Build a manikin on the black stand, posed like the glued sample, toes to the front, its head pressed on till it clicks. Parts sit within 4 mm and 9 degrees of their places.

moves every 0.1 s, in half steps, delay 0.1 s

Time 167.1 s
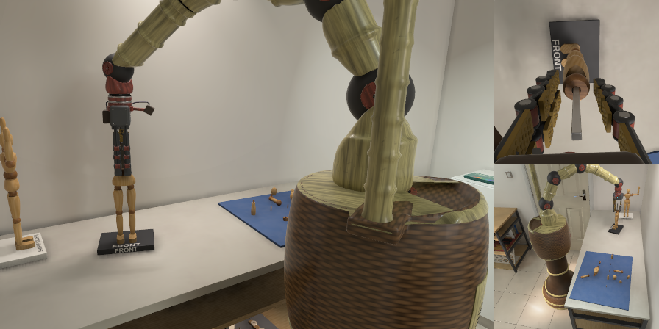C513 R411567513498600500473499596045e495445474

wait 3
R523482506
R547470512
R579472523
R602492529
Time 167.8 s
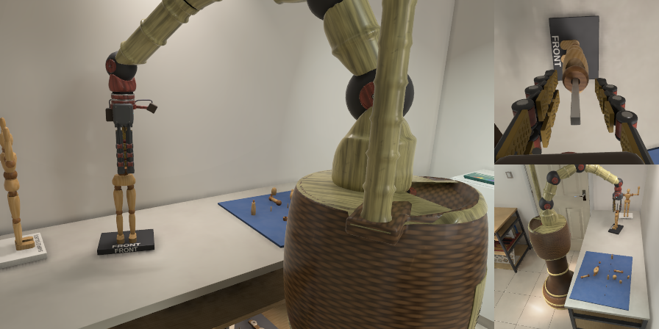C513 R414565514498600501473499596045e498442474

R611510538499498498500
R609520543499498498507
R604524546499498498500
R604526546499498498500
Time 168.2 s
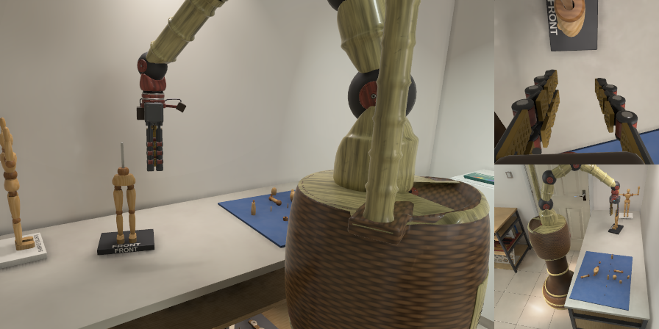C513 R437566523498600500472499596045e511435477

R606524545499496498500
R608524544502496499500
R608524544
R605524543502498499500
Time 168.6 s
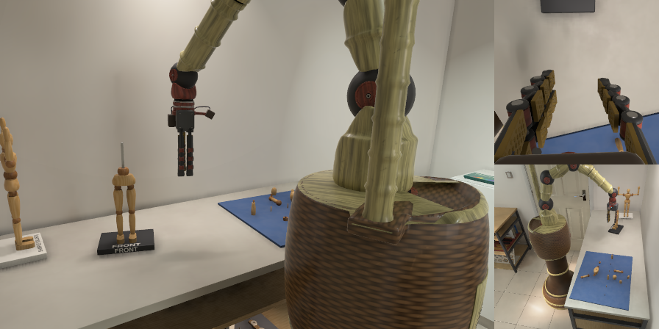C513 R458572532498600500470499595052e520433481

R605524543499498498500
R603524544499496498500
R603526544
R605526543502498499500
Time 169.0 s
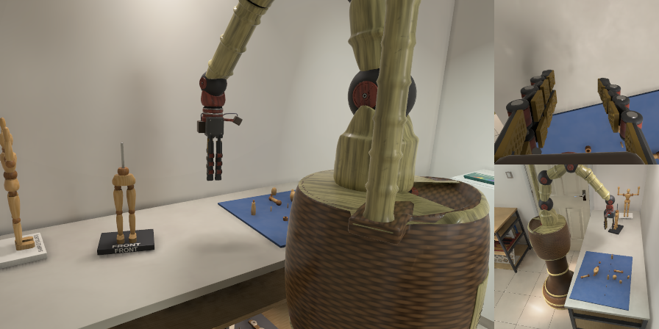C513 R478577541498600500468500595052e528433487

R605526543502498499500
R603524544502496499500
R604526541
R602524542502498499500
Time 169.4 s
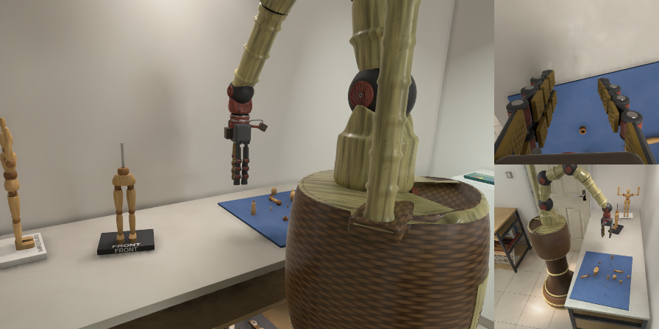C513 R496583550498600500466500594052e535434492

R602524542502498499500
R603524544
R603524544501498497500
R602524542501496497500
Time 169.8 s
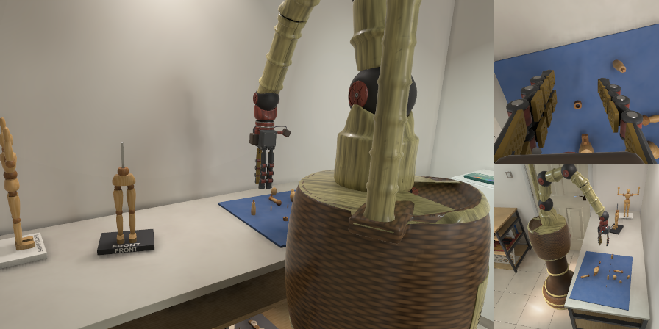C513 R517588559498600500465499593052e544437499

R602524542
R602526542502498499500
R601526545502498499500
R602526542502496499500
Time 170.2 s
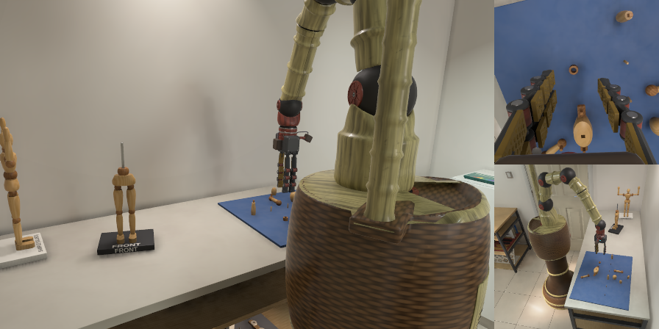C513 R538594568498600500463500593052e554441507

R600524543
R594524540
R574524532501498497500
R551522521
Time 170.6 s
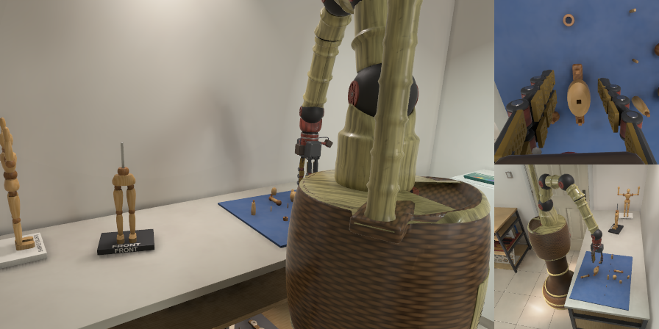C513 R558600577498600500461499592052e564447514

R526518511
R509512504
hold
hold
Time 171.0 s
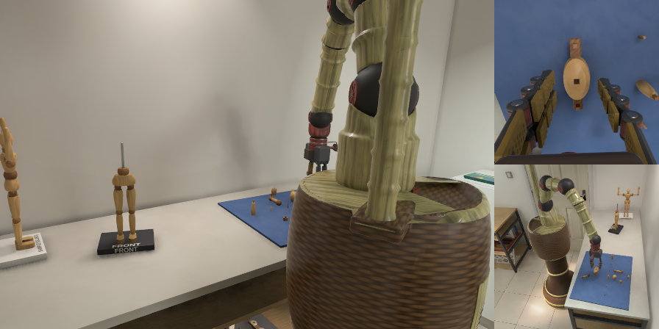C513 R565604581499600500460500592052e567451518

R501496497
hold
hold
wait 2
R497496495
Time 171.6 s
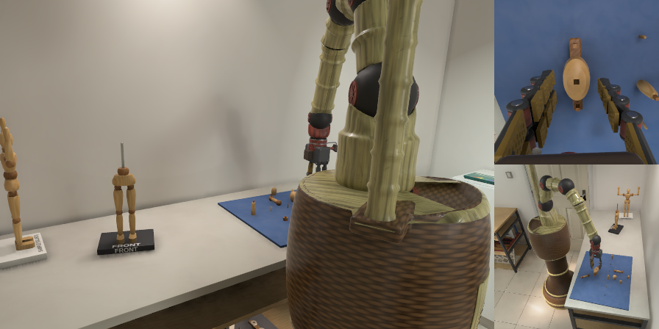C513 R565604581499600500460500592052e567451518

R496496493
hold
Re501512488
hold
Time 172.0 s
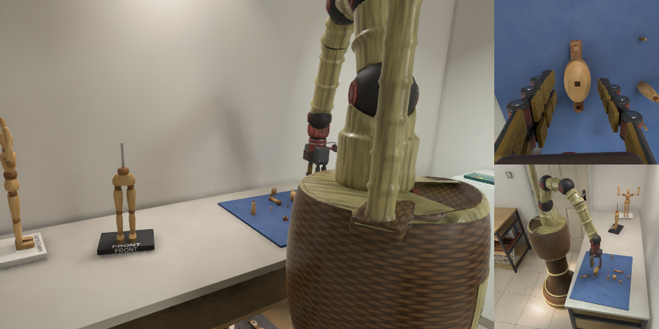C513 R564604580499600500460500592052e567451517

hold
R504516500502500499500
R508536503
R507546501502500499500
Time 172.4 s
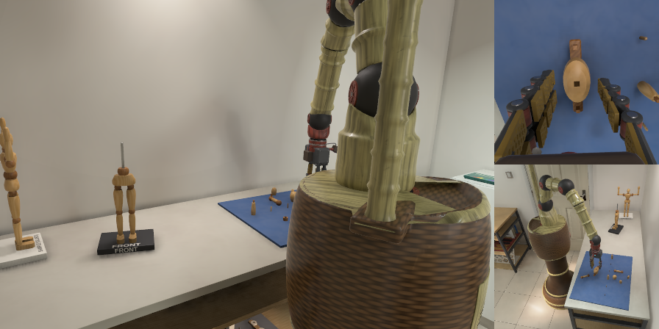C513 R565607580499600500460499592052e567452517

R504538503502500499460
R501524497502500499460
R500514496500500500460
R500502496
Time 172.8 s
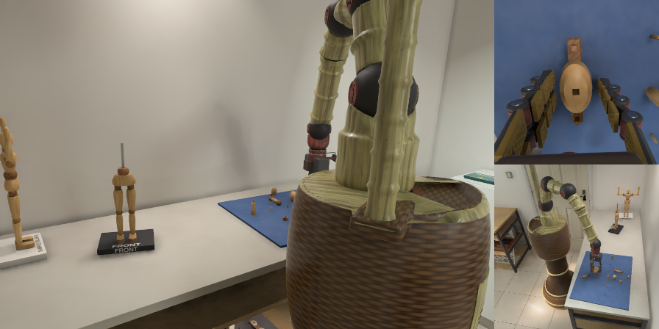C513 R565614581500600501460499592052e567459521

hold
R501496497503500501460
R501496497500500500460
R501498497500500500461
